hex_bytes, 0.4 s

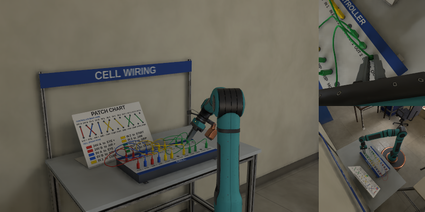R 165 618 1696, -55 83 -9, -17 0 99, 11. Camera 694, 0 24 97, 100 2 0

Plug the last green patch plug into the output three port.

81280D7EE800800800FFF
